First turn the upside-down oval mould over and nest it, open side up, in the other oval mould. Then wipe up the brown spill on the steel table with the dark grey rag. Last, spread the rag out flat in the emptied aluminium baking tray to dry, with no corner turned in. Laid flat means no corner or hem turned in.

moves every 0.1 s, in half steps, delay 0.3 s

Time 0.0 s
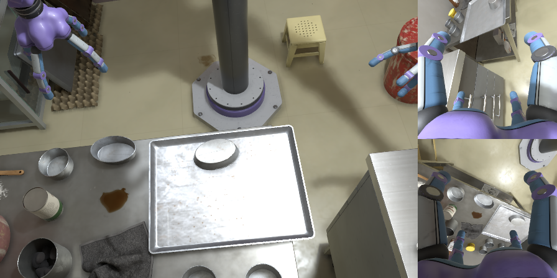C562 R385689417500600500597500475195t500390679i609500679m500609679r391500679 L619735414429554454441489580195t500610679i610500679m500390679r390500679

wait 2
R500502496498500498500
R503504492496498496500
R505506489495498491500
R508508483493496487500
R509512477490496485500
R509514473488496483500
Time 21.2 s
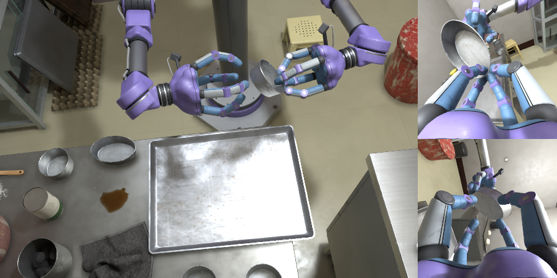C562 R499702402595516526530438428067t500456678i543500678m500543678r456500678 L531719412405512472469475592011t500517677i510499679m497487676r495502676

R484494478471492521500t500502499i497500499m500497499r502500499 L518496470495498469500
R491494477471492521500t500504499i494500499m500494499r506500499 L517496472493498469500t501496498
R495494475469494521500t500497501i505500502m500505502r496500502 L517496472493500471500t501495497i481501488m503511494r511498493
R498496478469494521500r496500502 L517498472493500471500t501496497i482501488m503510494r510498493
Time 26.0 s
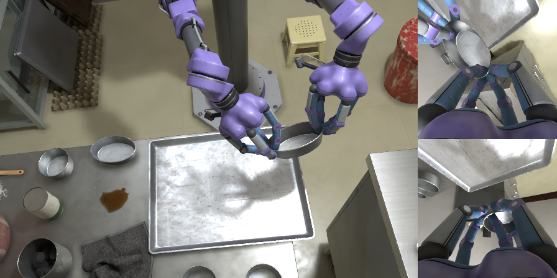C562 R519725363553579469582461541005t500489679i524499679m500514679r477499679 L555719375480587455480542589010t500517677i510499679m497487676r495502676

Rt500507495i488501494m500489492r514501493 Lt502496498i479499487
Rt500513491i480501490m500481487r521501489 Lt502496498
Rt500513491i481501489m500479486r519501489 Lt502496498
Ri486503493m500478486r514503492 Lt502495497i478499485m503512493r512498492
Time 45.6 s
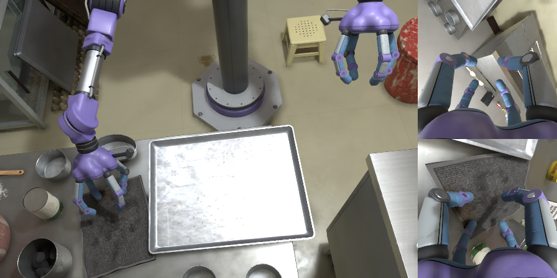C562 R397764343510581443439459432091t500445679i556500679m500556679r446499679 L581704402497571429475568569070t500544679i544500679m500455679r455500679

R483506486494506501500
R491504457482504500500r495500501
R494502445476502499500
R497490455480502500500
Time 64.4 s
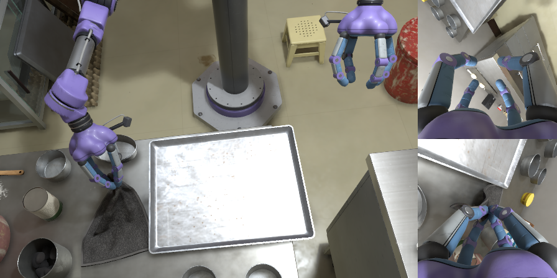C562 R410742350527581448463459417001t500492679i509502681m499513680r485506679 L579705401493571430476567570070t500544679i544500679m500455679r455500679

R522450502 L467528486501514508500
R528442505 L467528486499516508500
R533436508498500498500 L465530486499516508500
R541432509 L465530486499514510500
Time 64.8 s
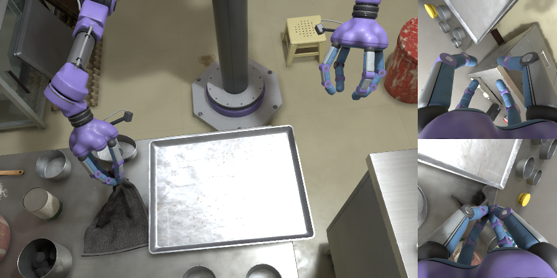C562 R413735351527581447463458417001t500492679i509502681m499513680r485506679 L572712398483571432481565573070t500544679i544500679m500455679r455500679

R551428510 L465528488499514510500
R559426511498500500500 L467528488501514510500
R567432512 L465528488499514510500
R575440513 L463526490499514510500
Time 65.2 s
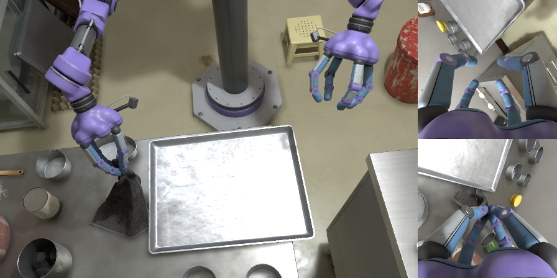C562 R420721353527580446462458418001t500492679i509502681m499513680r485506679 L564718395471570434485564575070t500544679i544500679m500455679r455500679

R585446516498498498500 L463526490499512510500
R589456518 L465526490499512512500
R594464519498500498500 L463526492497512512500
R603470518 L465526492497512512500
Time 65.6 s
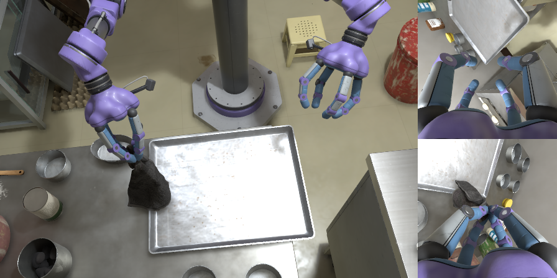C562 R436707355527579445462457418001t500492679i509502681m499513680r485506679 L556724392459567438488564576070t500544679i544500679m500455679r455500679

R604478520 L463526492496512514500
R602482520498500500500 L465526492496510514500
R596486519 L464526494496510514500
R589488518498500498500 L464526494496510514500
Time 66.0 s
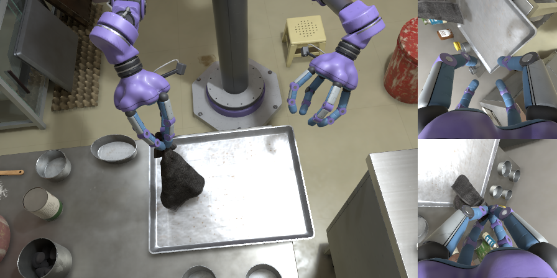C562 R456699359528578444461456419001t500492679i509502681m499513680r485506679 L547730390449562441489564576070t500544679i544500679m500455679r455500679

R581490515 L466526494496508514500
R571492514 L466524496496506516500
R557492510 L466524496496506516500
R545494507498500500500 L466526494496506516500
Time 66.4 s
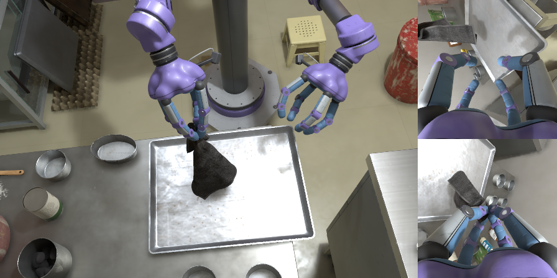C562 R476696363529577443461455420001t500492679i509502681m499513680r485506679 L539735389438555443488565575070t500544679i544500679m500455679r455500679

R534496506 L466526494496504516500
R525498507 L468524496496504516500
R516498504 L474520495496502514500
R508500501 L482516496497500510500
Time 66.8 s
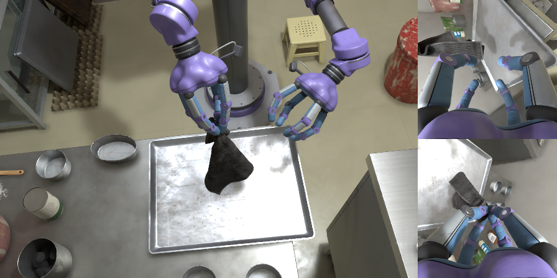C562 R488695365529577443461455420001t500492679i509502681m499513680r485506679 L532740388430545445484565574070t500544679i544500679m500455679r455500679

hold
hold
L500500500
hold
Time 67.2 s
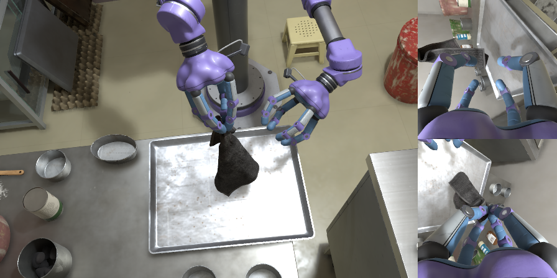C562 R491694366529577443461455420001t500492679i509502681m499513680r485506679 L527744387426538445479565573070t500544679i544500679m500455679r455500679

hold
hold
hold
hold
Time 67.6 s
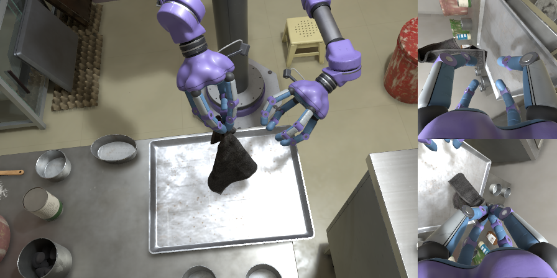C562 R491694366529577443461455420001t500492679i509502681m499513680r485506679 L526744387426538445479565573070t500544679i544500679m500455679r455500679

hold
hold
hold
hold
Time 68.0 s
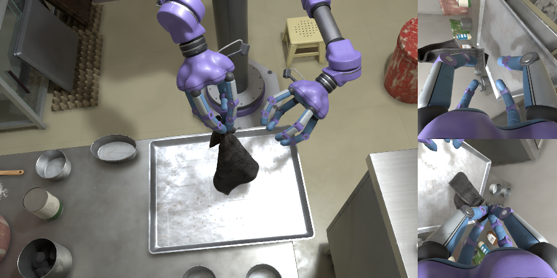C562 R491694366529577443461455420001t500492679i509502681m499513680r485506679 L526744387426538445479565573070t500544679i544500679m500455679r455500679

hold
hold
hold
hold
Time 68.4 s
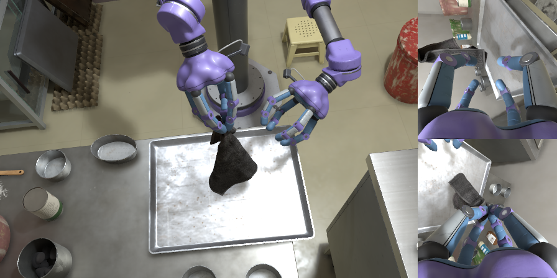C562 R491694366529577443461455420001t500492679i509502681m499513680r485506679 L526744387426538445479565573070t500544679i544500679m500455679r455500679

hold
hold
hold
hold
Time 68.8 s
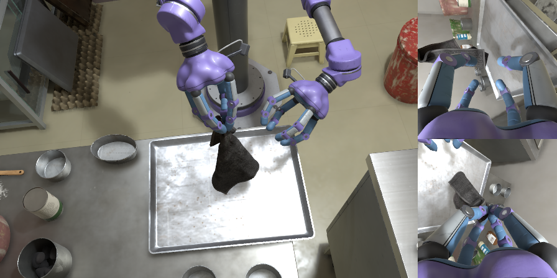C562 R491694366529577443461455420001t500492679i509502681m499513680r485506679 L526744387426538445479565573070t500544679i544500679m500455679r455500679

hold
hold
hold
hold
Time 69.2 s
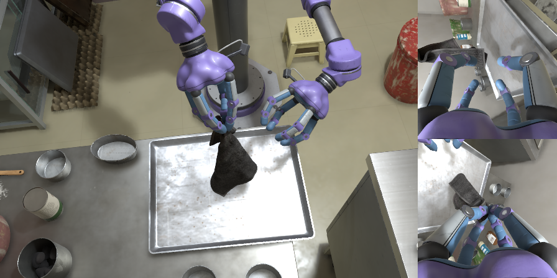C562 R491694366529577443461455420001t500492679i509502681m499513680r485506679 L526744387426538445479565573070t500544679i544500679m500455679r455500679

hold
hold
hold
hold
